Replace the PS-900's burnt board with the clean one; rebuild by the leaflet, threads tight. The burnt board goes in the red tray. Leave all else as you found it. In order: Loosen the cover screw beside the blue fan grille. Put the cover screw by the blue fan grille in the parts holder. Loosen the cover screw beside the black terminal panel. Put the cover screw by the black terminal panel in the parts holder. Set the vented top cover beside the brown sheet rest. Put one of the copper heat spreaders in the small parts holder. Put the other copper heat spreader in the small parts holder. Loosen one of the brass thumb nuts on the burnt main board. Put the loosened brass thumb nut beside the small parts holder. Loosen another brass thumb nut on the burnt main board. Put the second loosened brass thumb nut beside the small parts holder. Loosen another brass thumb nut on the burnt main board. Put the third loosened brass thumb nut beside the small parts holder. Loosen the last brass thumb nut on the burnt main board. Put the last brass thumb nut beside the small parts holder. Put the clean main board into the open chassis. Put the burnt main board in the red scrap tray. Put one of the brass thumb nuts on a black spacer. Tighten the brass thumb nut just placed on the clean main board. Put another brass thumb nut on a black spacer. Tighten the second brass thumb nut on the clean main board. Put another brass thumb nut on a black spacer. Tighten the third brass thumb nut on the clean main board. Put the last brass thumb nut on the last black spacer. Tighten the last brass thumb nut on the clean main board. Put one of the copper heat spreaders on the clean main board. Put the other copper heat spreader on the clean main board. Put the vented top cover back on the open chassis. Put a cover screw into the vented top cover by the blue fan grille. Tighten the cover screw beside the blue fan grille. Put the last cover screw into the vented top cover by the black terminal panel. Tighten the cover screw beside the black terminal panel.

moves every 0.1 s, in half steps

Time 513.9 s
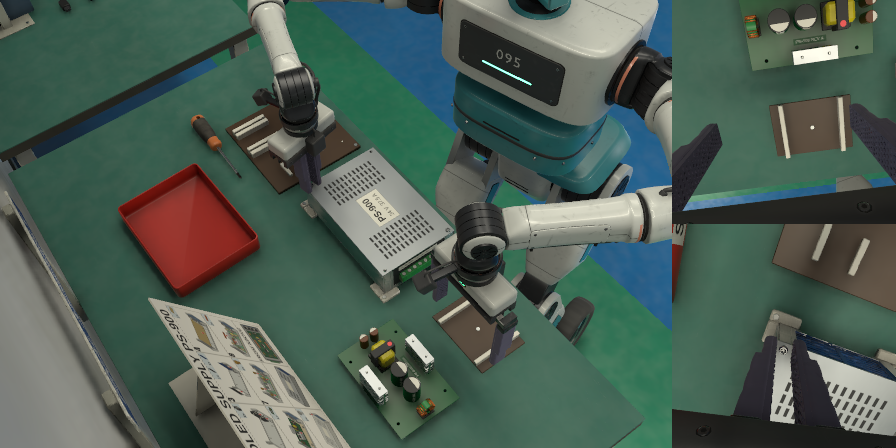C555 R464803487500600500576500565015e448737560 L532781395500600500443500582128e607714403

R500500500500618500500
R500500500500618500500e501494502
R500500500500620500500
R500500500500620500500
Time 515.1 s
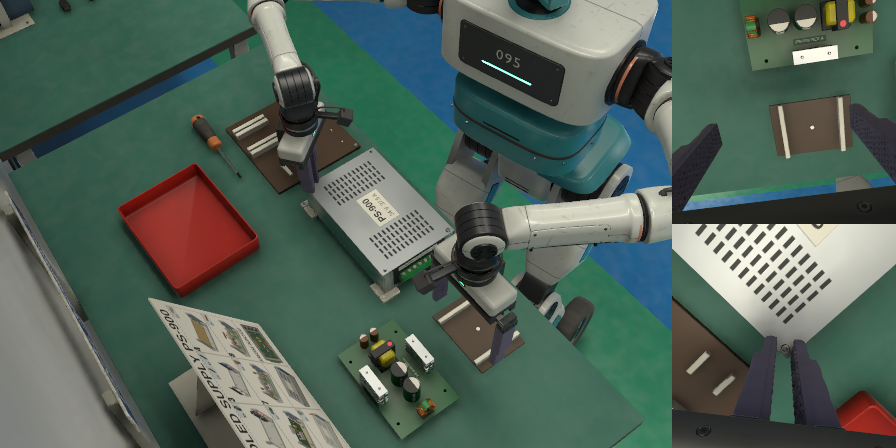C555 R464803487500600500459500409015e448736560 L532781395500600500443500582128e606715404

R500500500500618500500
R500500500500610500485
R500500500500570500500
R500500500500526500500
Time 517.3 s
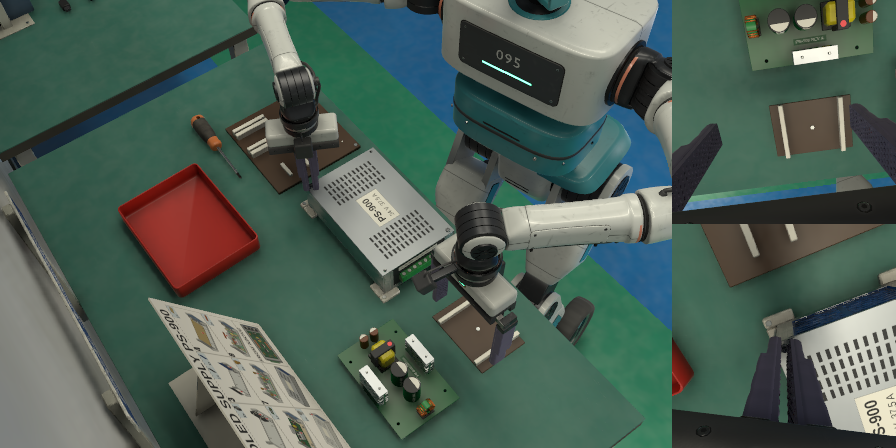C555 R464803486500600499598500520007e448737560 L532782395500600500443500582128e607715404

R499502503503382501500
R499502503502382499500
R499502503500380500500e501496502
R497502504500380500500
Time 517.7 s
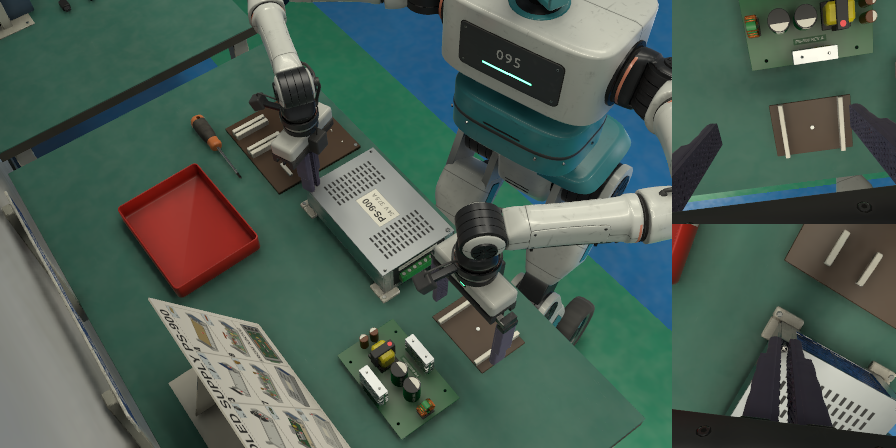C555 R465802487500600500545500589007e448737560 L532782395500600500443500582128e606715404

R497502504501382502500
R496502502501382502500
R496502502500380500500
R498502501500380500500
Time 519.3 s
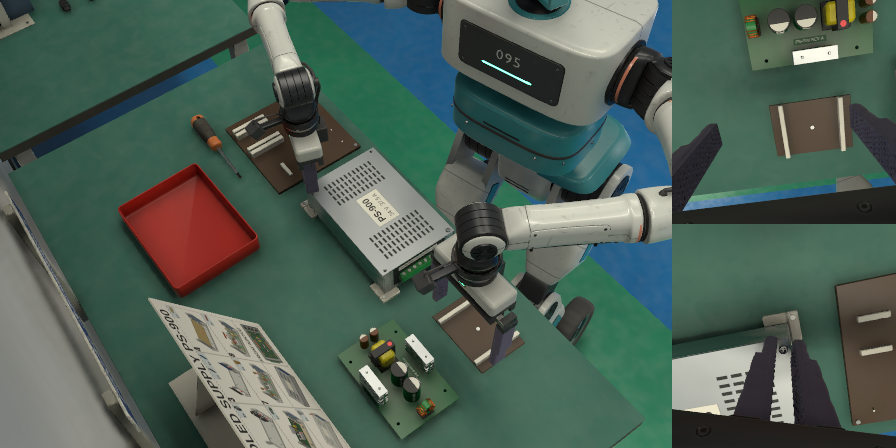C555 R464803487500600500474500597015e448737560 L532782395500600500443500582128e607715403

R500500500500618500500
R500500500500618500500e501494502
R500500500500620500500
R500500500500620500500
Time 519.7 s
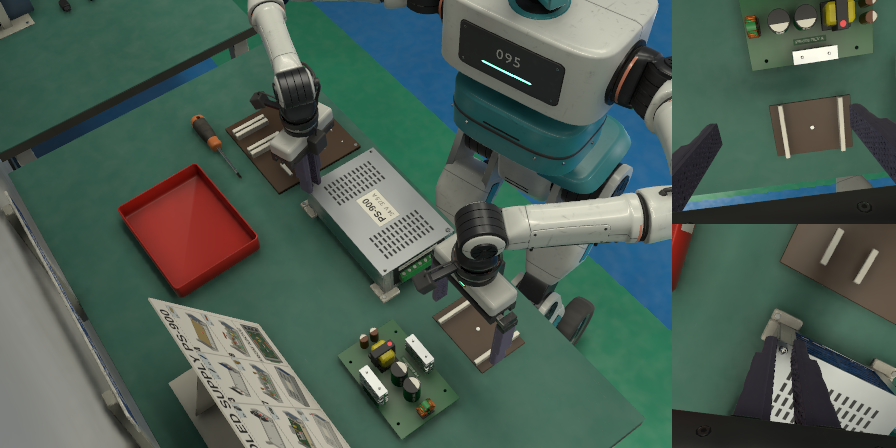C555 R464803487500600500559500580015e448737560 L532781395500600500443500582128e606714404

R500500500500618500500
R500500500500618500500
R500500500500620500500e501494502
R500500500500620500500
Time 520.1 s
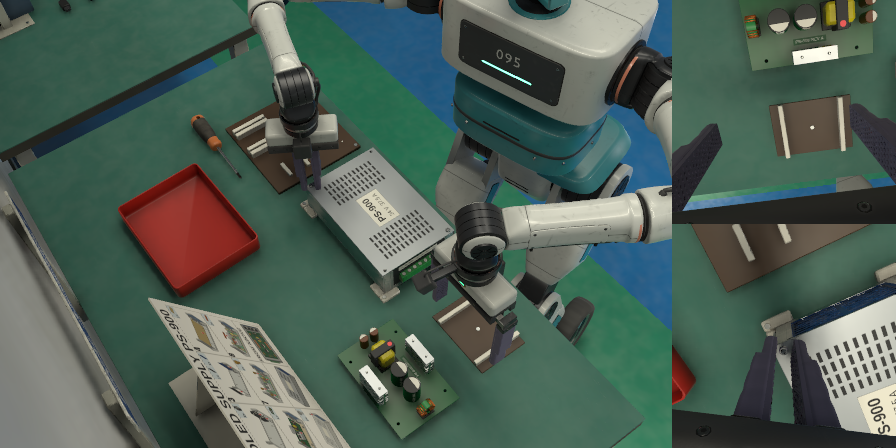C555 R464803487500600500600500492015e448737560 L532782396500600500443500582128e606715404

R500498500500618500500
R500500500500618500500
R500500500500620500500
R500500500500620500500e501494497
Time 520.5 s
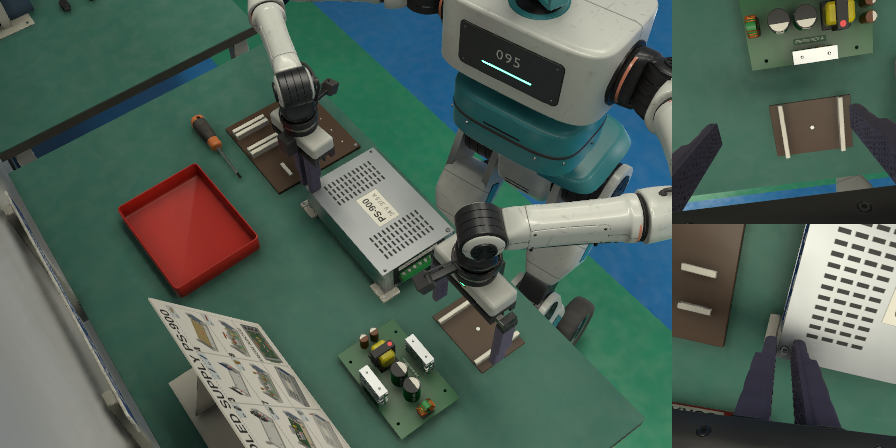C555 R464803487500600500565500424015e448737560 L532782396500600500443500582128e606715404

R500500500500618500500
R500500500500618500500
R500502500502620499500
R500500500502620499500e500496500
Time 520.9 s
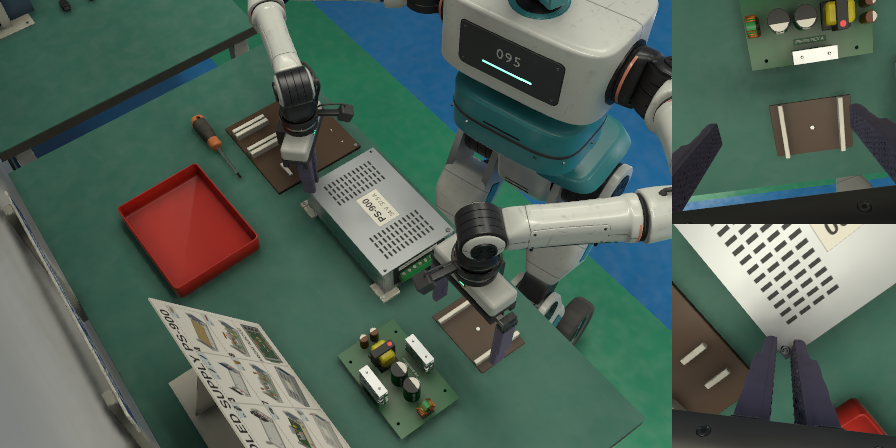C555 R464803487500600500470500405015e448737560 L532782396500600500443500582128e606714403

R500500500500618500500
R500500500501610502485
R500500500500570500500
R500500500500526500500
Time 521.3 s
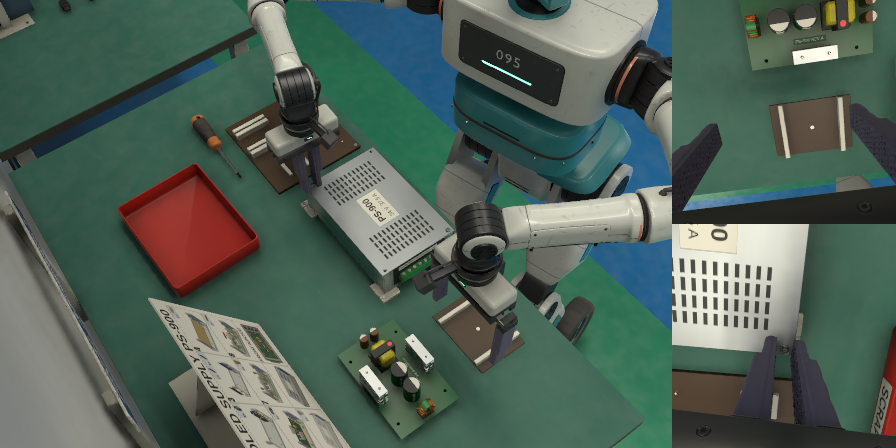C555 R464803487500600500413500450015e448737560 L532782395500600500443500582128e607715404

R500500500
hold
hold
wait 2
R500500500500450500500
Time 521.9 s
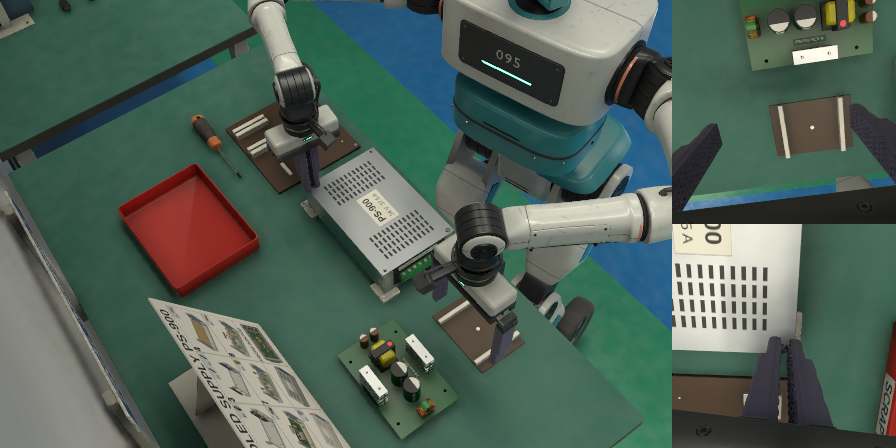C555 R464803487500600500412500452008e448737560 L532782396500600500443500582128e606715404

R500500500500400500500
R500500500500384500500e501496497
R502500499500382500500
R503500501500380500500
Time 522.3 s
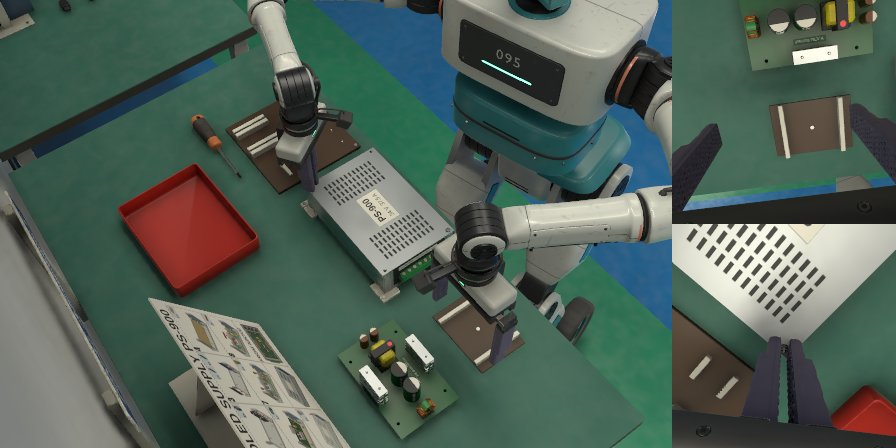C555 R464803487500600500475500403008e448736560 L532782395500600500443500582128e606714403

R503500501502380499500
R501500502502380499500
R501500502500380500500e501496502
R501500502500382500500
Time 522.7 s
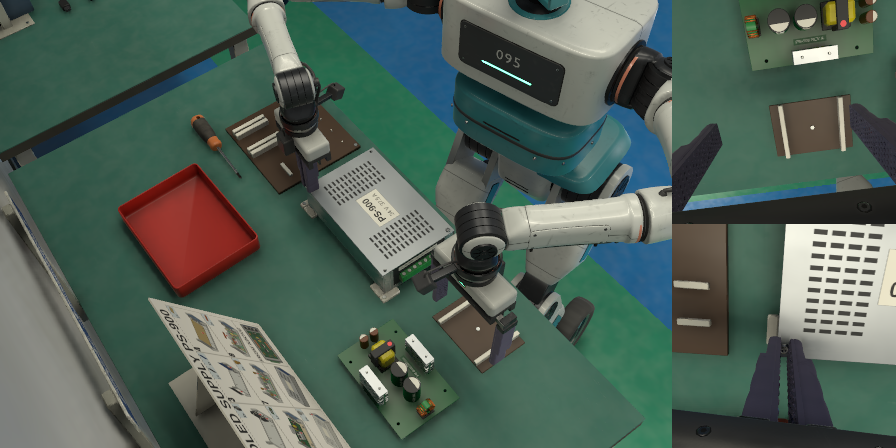C555 R464803487500600500560500420008e448737560 L532782395500600500443500582128e607715403

R502500504502382499500
R502500504502380499500
R502500504502380499500
R500500504502382499500e501496497
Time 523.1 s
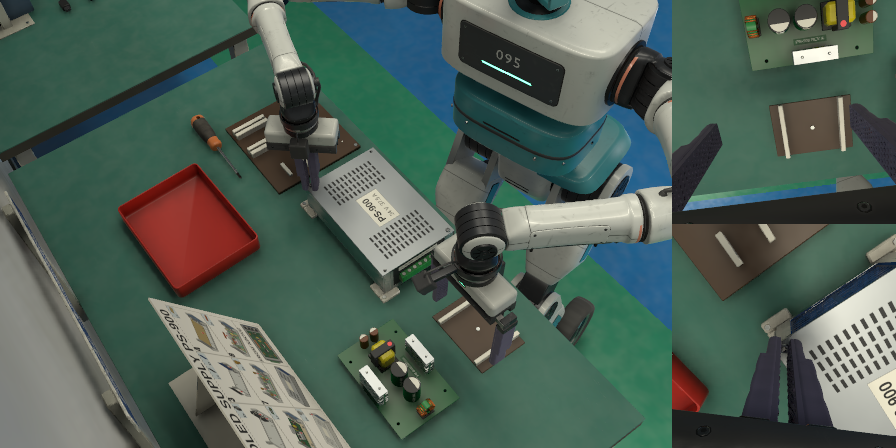C555 R464803486500600500600500498008e448737560 L532782395500600500443500582128e607715403

R500500504500382500500
R499500503500380500500
R499500503503380501500
R499500503503382501500
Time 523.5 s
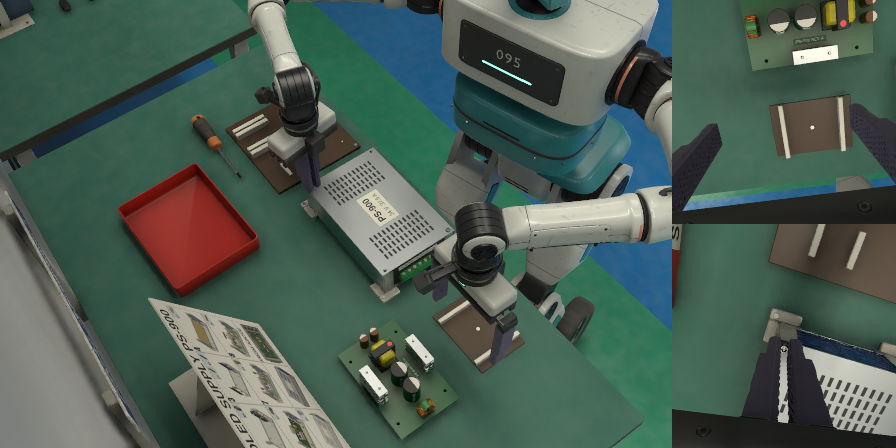C555 R465803487500600500564500577008e448737560 L532782395500600500443500582128e607715404

R497500504500382500500e501498502
R497500504500380500500
R496500502501380502500
R498502501501382502500
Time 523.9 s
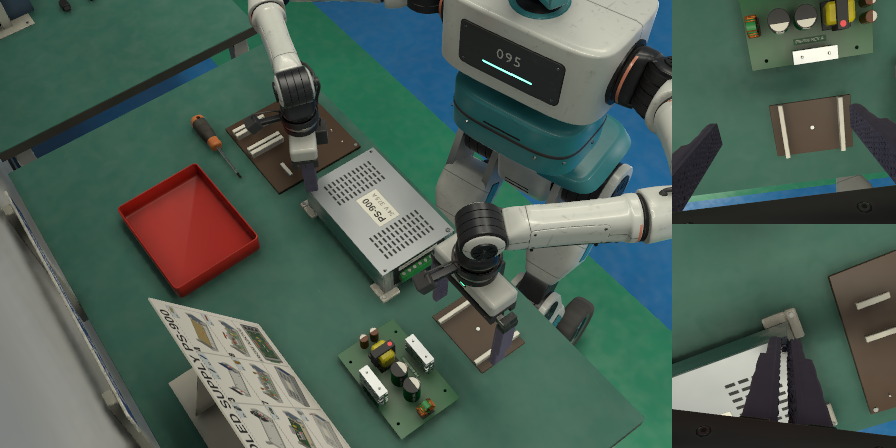C555 R465803487501600500491500600008e448738560 L532782395500600500443500582128e606714403

R498502501501382502500e500496500 Le500502500
R498502501500380500500
R498502501500380500500
R498502501500382500500
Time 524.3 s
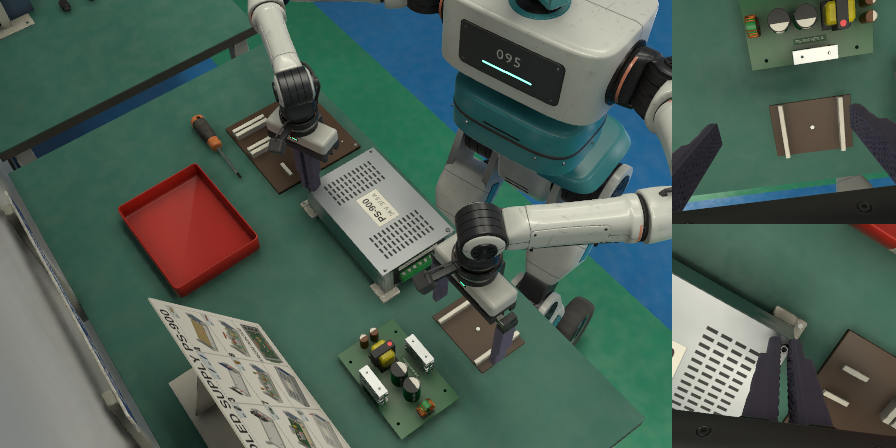C555 R464803487500600500411500545008e448738560 L532782396500600500443500582128e606715403

R498502501500398500510
R500502500500480500507e502498499
R500502500500570500500
R500502500500612500500
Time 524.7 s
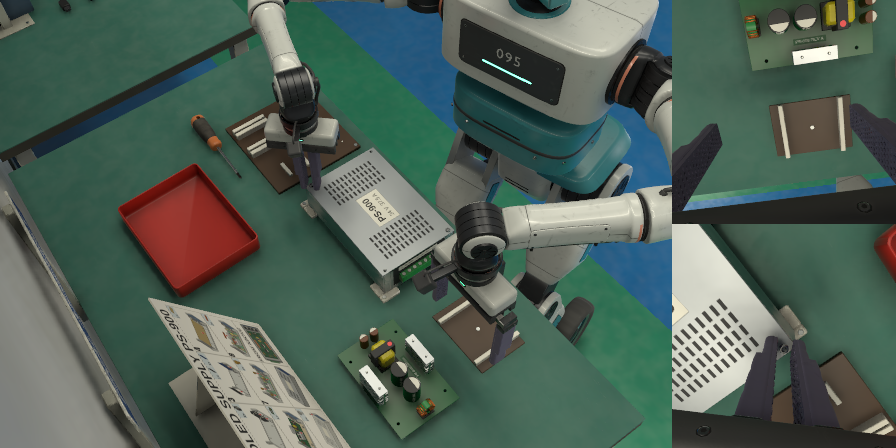C555 R464803487500600500404500530018e448738560 L532781396500600500443500582128e606714403

R499500498500618500500e500496500 Le501500502
R499498498500618500500
R500498500500620500500
R500500500500620500500
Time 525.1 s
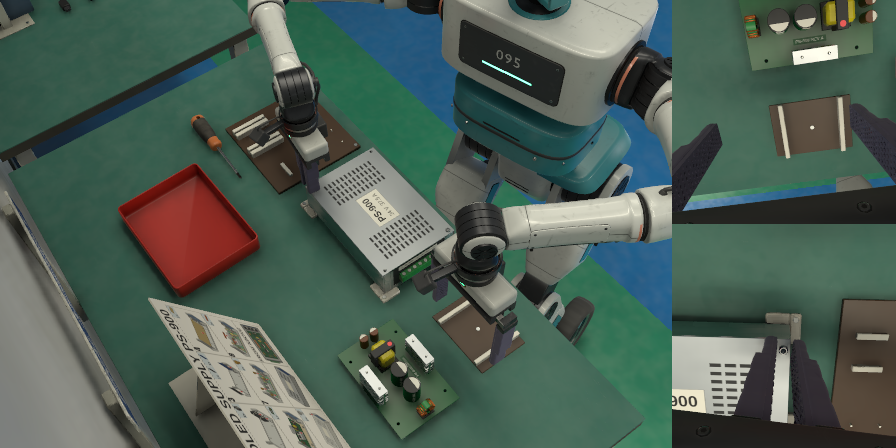C555 R464803487500600500463500593015e448737560 L532782396500600500443500582128e606714404

R500500500500620500500
R500500500500620500500e501492502
R500500500500618500500
R500500500500618500500
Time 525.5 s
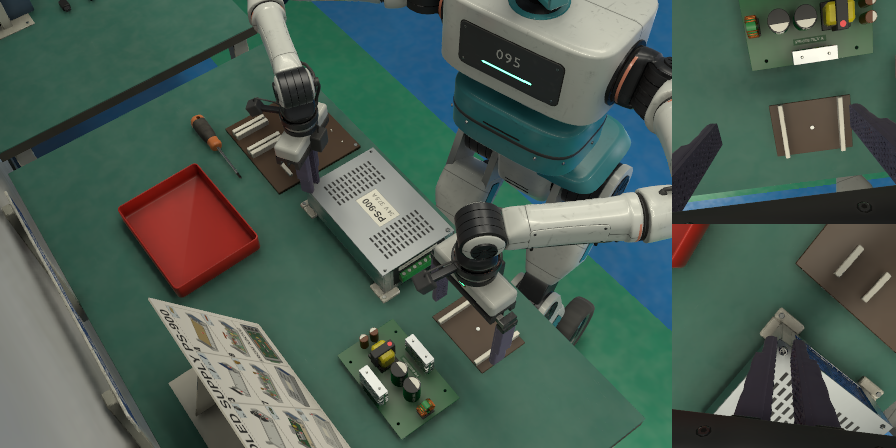C555 R464803487500600500540500591015e448737560 L532781395500600500443500582128e606714404

R500502500500620500500
R500500500500620500500
R500498500500618500500
R500500500500618500500e501494497
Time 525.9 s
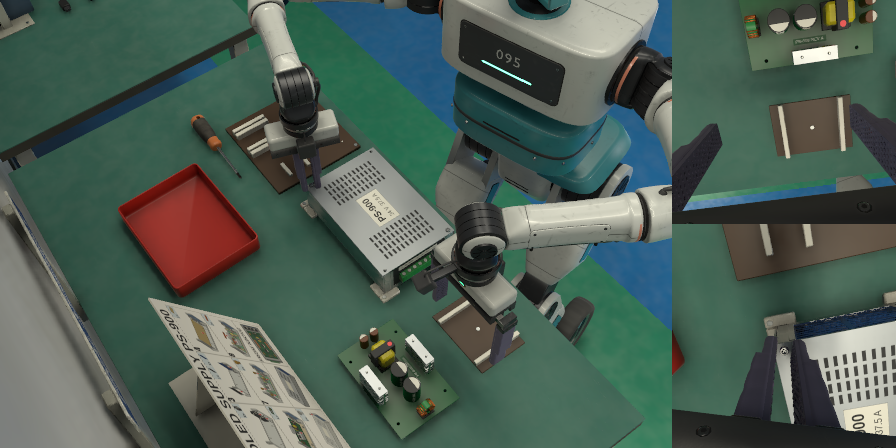C555 R464803487500600500599500515015e448738560 L532782396500600500443500582128e606714404

R500500500500620500500
R500500500500620500500
R500500500500618500500
R500500500500618500500
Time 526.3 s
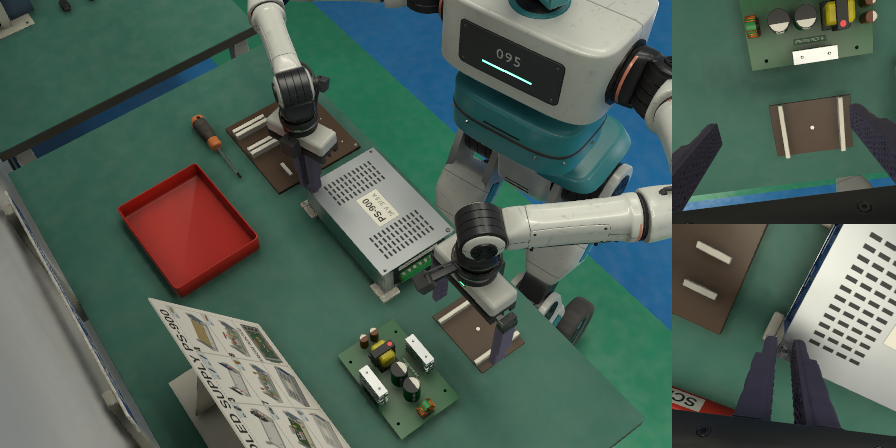C555 R464803487500600500573500432015e448737560 L532782395500600500443500582128e606714404

R500500500500620500500e501494502
R500500500500620500500
R500500500500618500500
R501502502500618500500
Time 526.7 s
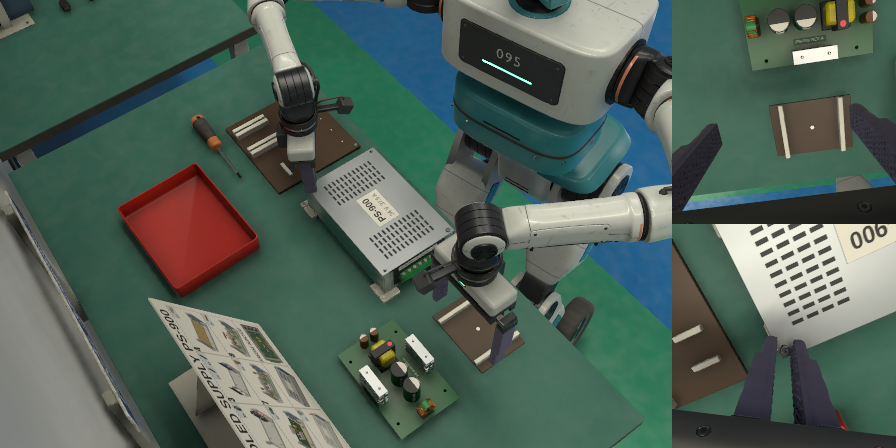C555 R464803487500600500503500400015e448737560 L532782395500600500443500582128e606714404

R500500500500620500500e501496497
R500498500500620500500
R499500498500610500485
R500502500502570499500
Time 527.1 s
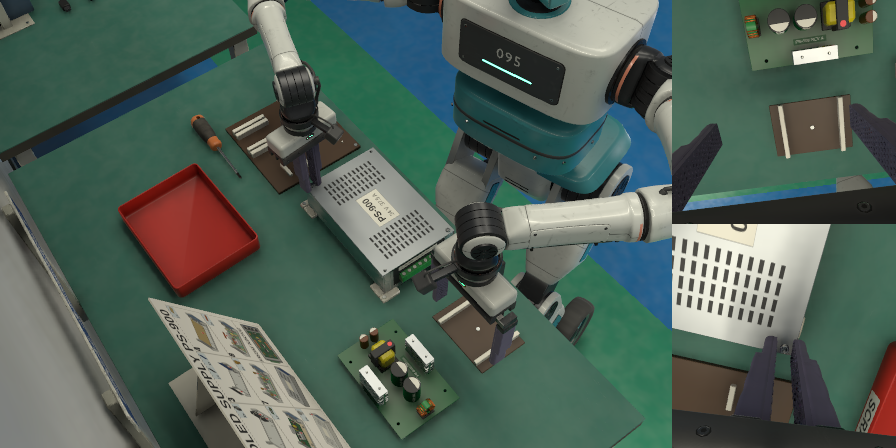C555 R464803487500600499418500442015e448737561 L532782395500600500443500582128e606714404

R500500500502526499500
hold
hold
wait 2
R500498500500450500500
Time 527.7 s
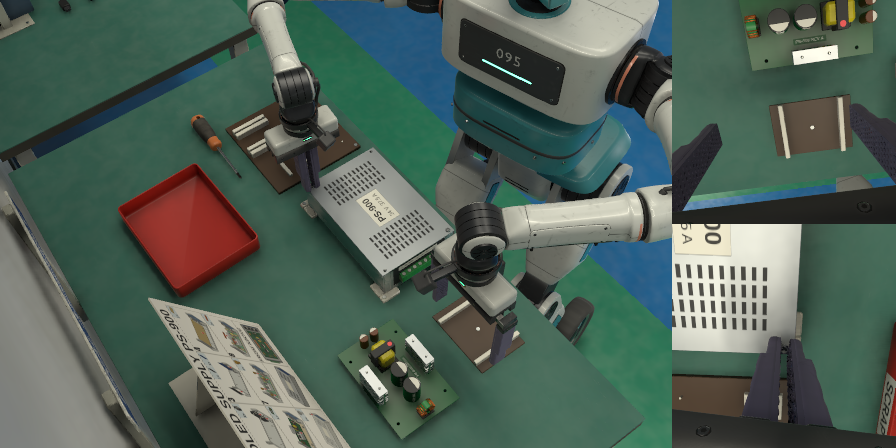C555 R464803487500600500412500452008e448737560 L532782395500600500443500582128e606714404

R500498500500400500500e500496500 Le501500502
R502500499500382500500
R502500499500382500500
R502500499500380500500
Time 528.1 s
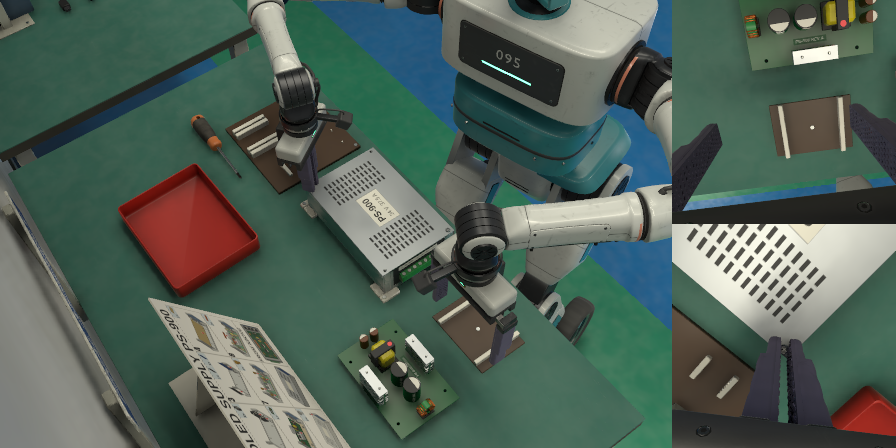C555 R464803487500600500474500403008e448737560 L532782396500600500443500582128e606714404

R503500501500380500500e500498504
R501500502499380498500
R501500502502382499500
R501500502502382499500
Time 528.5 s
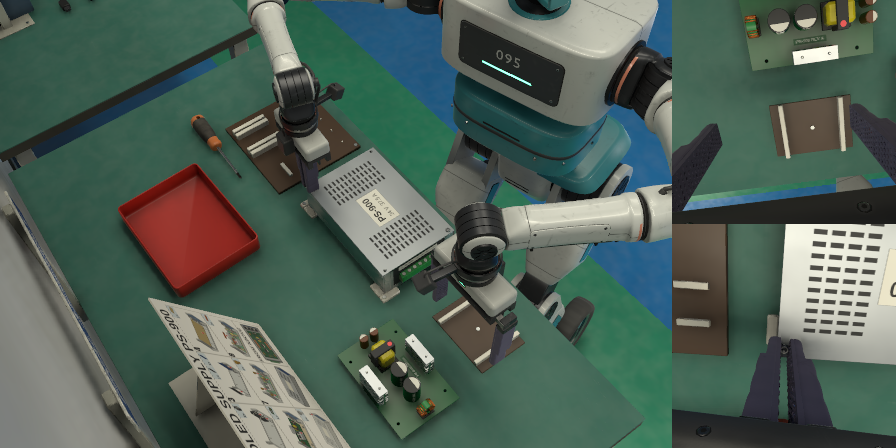C555 R464803487500600500560500420008e448737560 L532782395500600500443500582128e606714404

R501500502500380500500e500498504
R502500504500380500500 Le499506498
R502500504502382499500
R500500504502382499500
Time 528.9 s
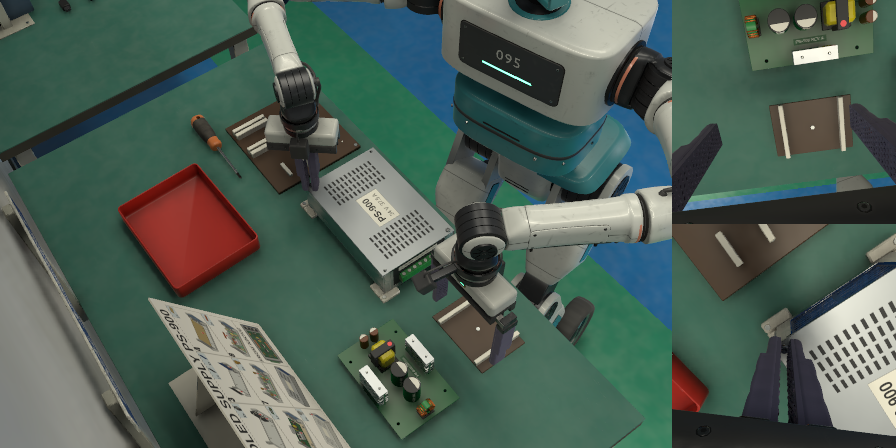C555 R464803486500600500600500497008e448737560 L532782395500600500443500582128e606715404

R500500504502380499500e500498500
R499500503500380500500
R499500503500382500500
R499500503501382502500
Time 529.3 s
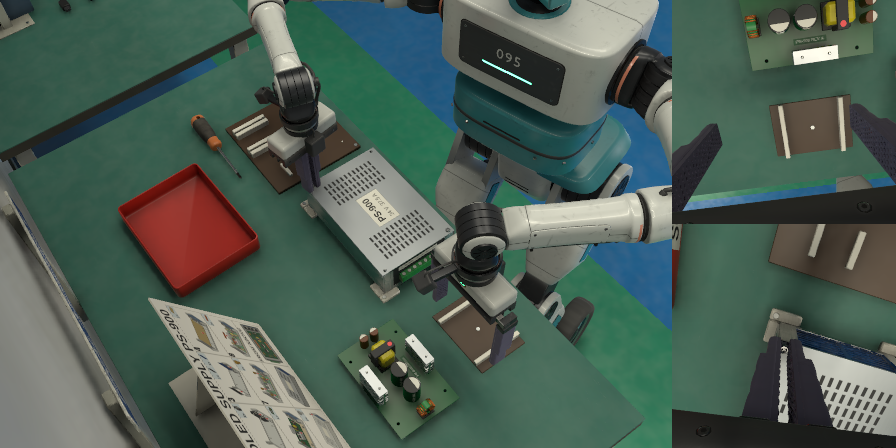C555 R465803487501600499564500577008e448737560 L532782395500600500443500582128e607714403

R497500504501380502500e502498499
R497500504501380502500
R496500502501382502500
R498500501501382502500
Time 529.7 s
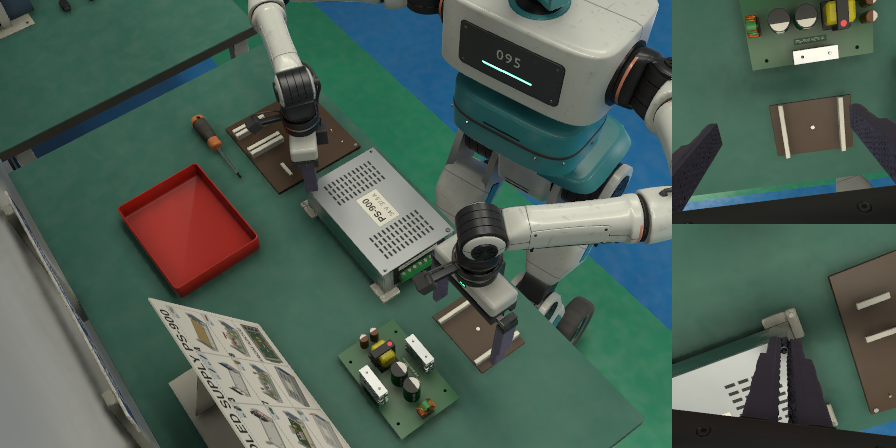C555 R465803487500600500480500598008e448738560 L532782395500600500443500582128e607715404

R498500501500382500500e501498497
R498500501500380500500
R498500501501380502500
R498500501501380502500
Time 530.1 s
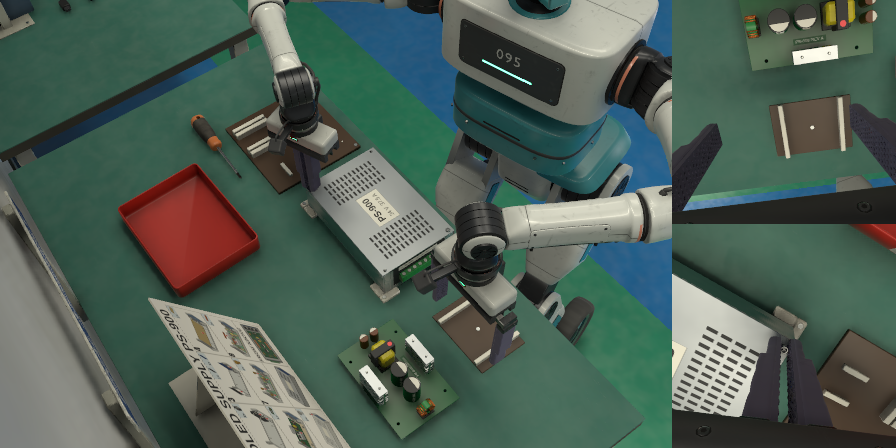C555 R464803487500600500411500545008e448738560 L532782395500600500443500582128e606714403

R497500499500398500510e500496500 Le500502500
R499500498500482500507
R500500500500570500500
R500500500500612500500
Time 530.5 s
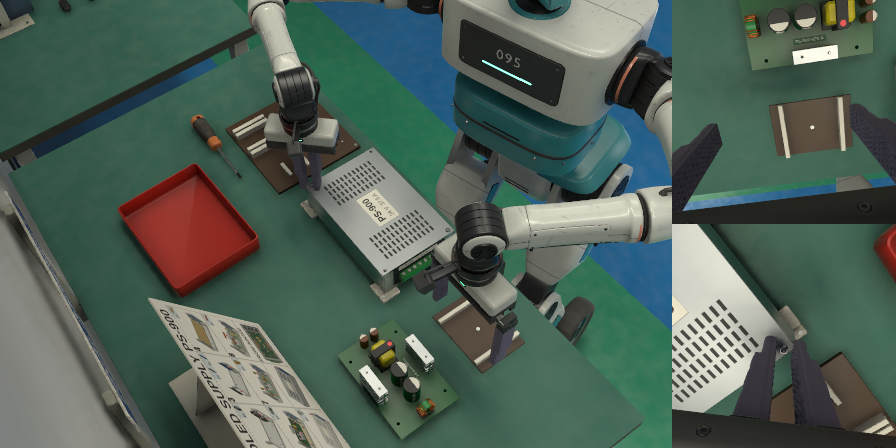C555 R464803487500600500404500529018e448738560 L532782396500600500443500582128e606715404

R500500500500620500500
R500500500500618500500e502494499
R500500500500618500500
R500500500500620500500
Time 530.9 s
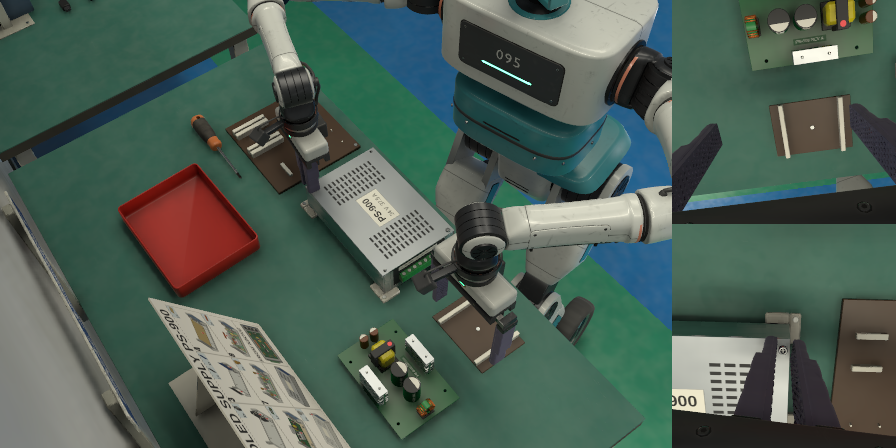C555 R464803487500600500463500593015e448737560 L532782395500600500443500582128e607715403

R500500500500620500500
R500500500500620500500
R500500500500618500500e501492502
R500500500500618500500
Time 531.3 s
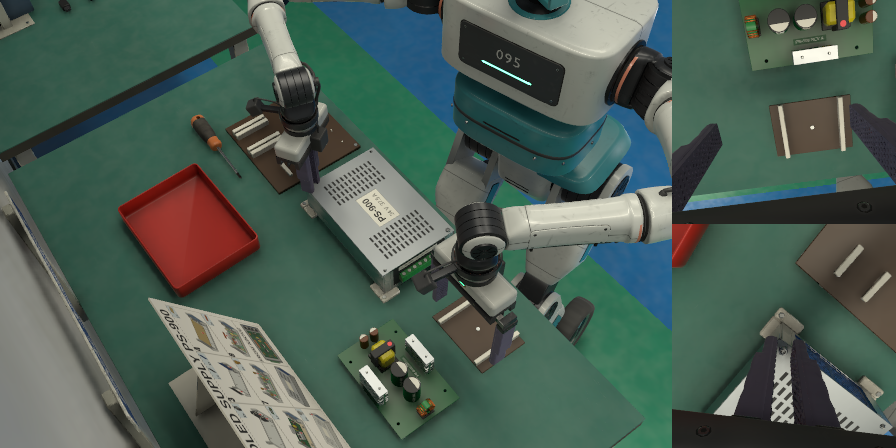C555 R464803487500600500550500587015e448737560 L532782395500600500443500582128e607715403

R500500500500620500500
R500502500500620500500
R500500500500618500500
R500500500500618500500
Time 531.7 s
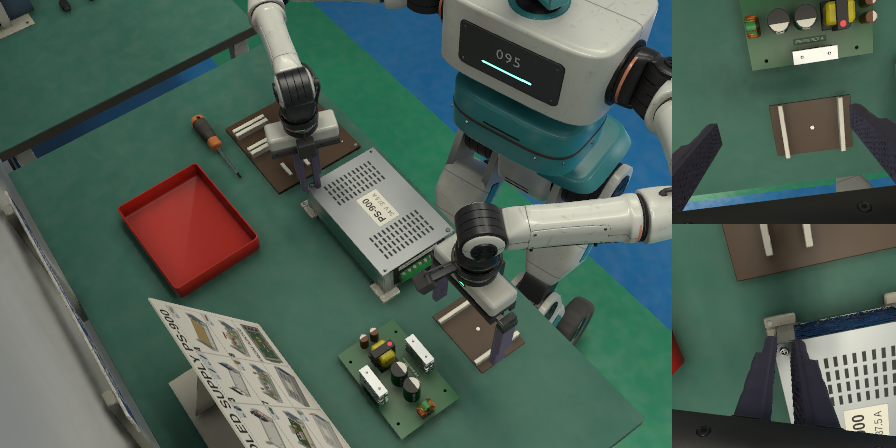C555 R464803487500600500599500515015e448737560 L532782395500600500443500582128e607715403

R500500500500620500500e501494497
R500500500500620500500
R500498500500618500500
R500500500500618500500
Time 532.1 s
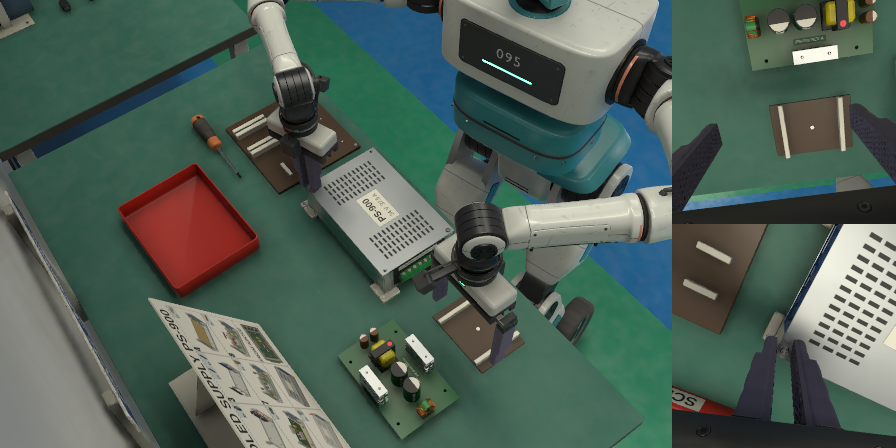C555 R464803487500600500580500440015e448737560 L532782396500600500443500582128e606714403

R500500500500620500500
R500500500500620500500e501496502
R500500500500618500500
R500500500500618500500
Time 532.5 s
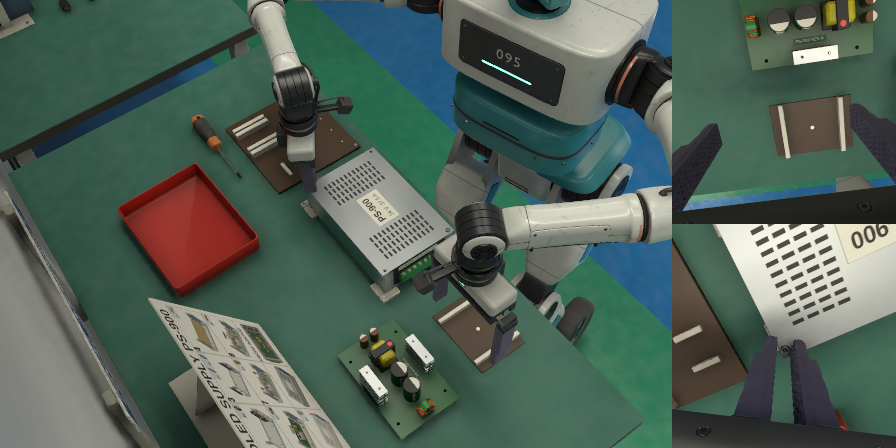C555 R464803487500600500492500400015e448737560 L532782395500600500443500582128e607715403

R500500500500620500500
R500500500500620500500e501494497
R500500500502610499485
R502500499502570499500
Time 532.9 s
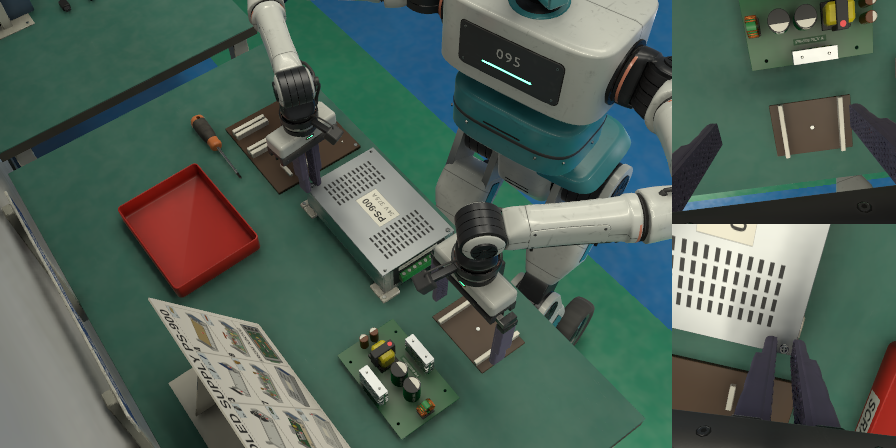C555 R464803487500600500418500442015e448736560 L532781395500600500443500582128e607714403

R502500499500526500500
R500500500
hold
hold
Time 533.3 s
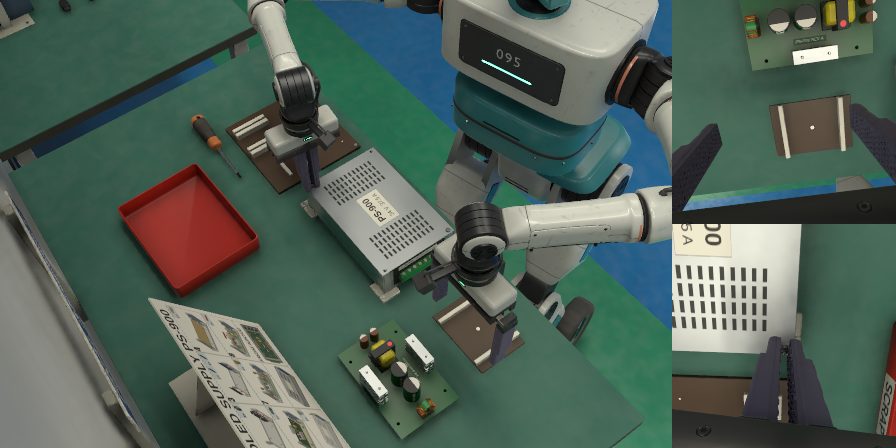C555 R464803487500600500412500452008e448736560 L532782395500600500443500582128e606714403

hold
hold
R500500500500450500500
R500500500500400500500
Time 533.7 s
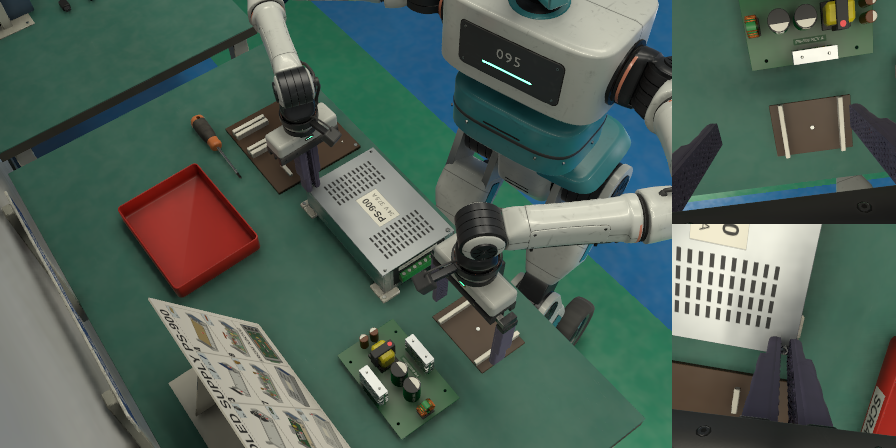C555 R464803487500600500427500431008e448737560 L532782395500600500443500582128e606714403

R500500500500382500500
R500500500500382500500e501494497
R501500502500382500500
R501500502500380500500
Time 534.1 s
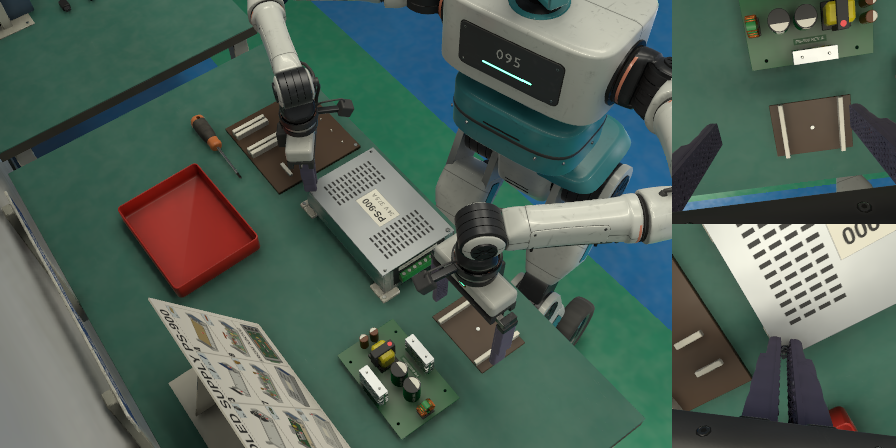C555 R464803487500600500497500400008e448736560 L532782395500600500443500582128e607715403

R501500502500380500500
R501500502500382500500
R501500502500382500500e501498497
R501500502500380500500
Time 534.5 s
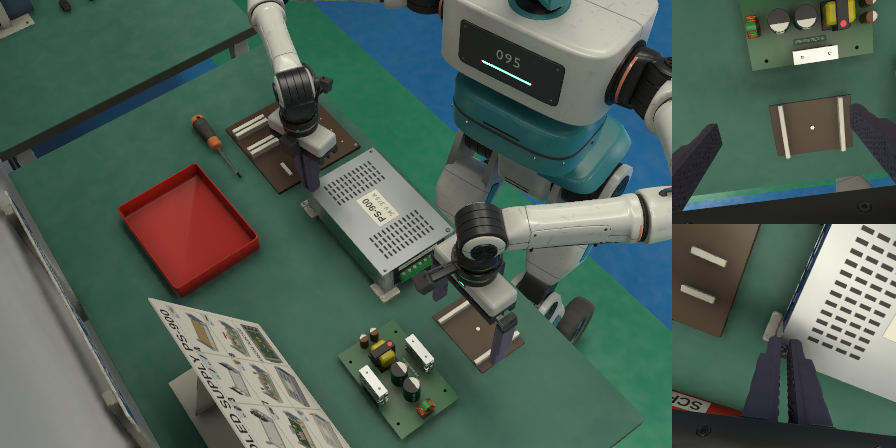C555 R464803487500600500583500444008e448737560 L532782395500600500443500582128e607715403

R501500502500380500500
R501500502500380500500
R499500503500380500500e501496502
R499500503500382500500
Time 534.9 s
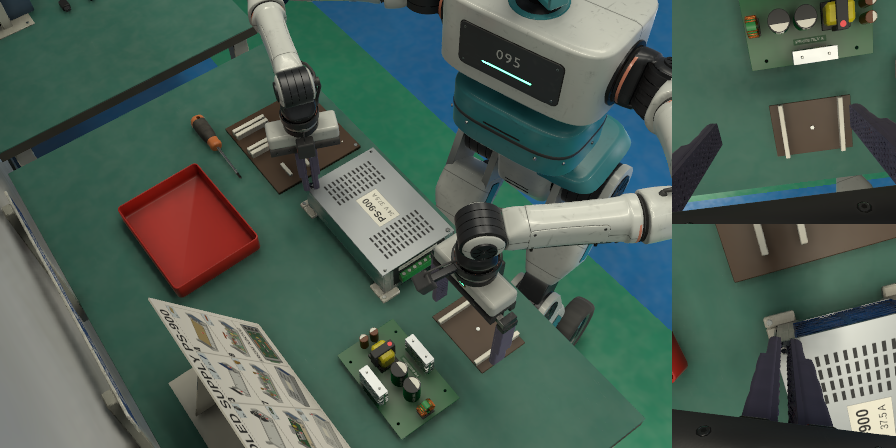C555 R464803487500600499598500520008e448737560 L532782395500600500443500582128e606715404

R499500503502382499500
R499500503502380499500
R500500500500380500500
R500500500500382500500e501496497
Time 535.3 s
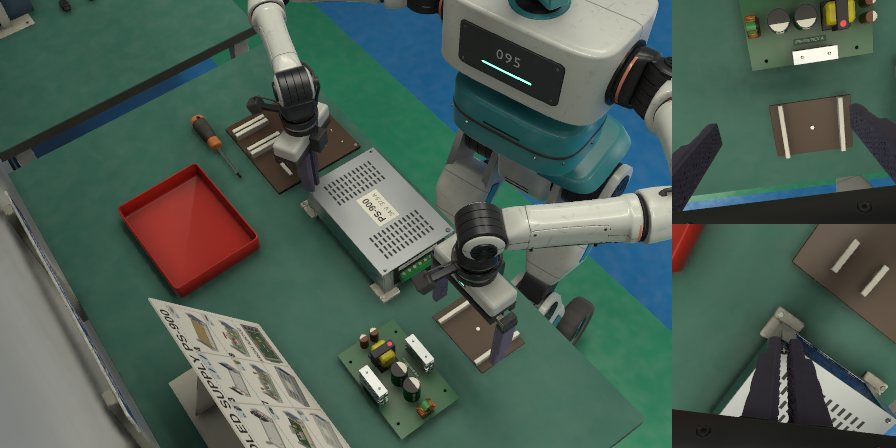C555 R464803487500600500545500589008e448738560 L532782395500600500443500582128e606715403

R500500500500382500500
R500500500500380500500
R500500500500380500500
R500500500500380500500
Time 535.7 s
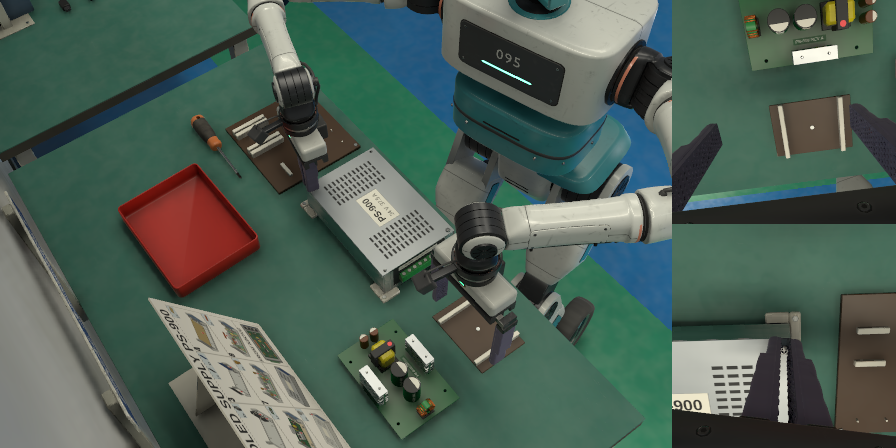C555 R464803487501600500449500586008e448738560 L532782396500600500443500582128e606715403

R500500500500382500500e501496502
R500498500498390501500
R500496500500430500500
R500494500
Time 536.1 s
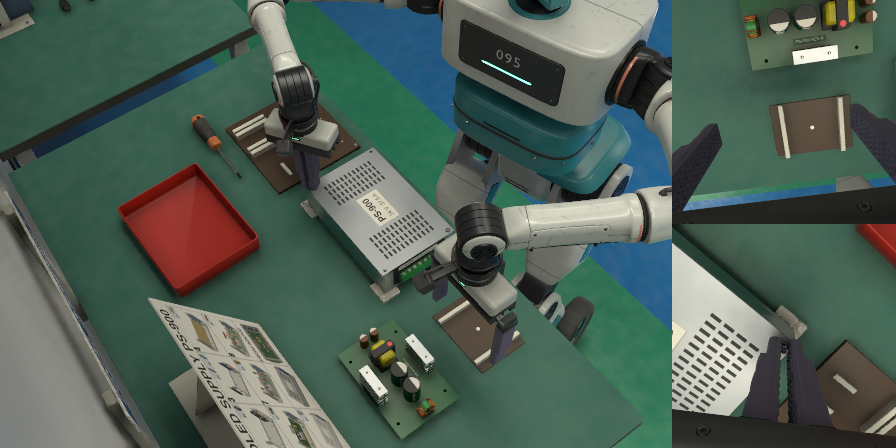C555 R464802487501600500407501538008e448737560 L532782396500600500443500582128e607715403

R500496500501496502500
hold
hold
hold
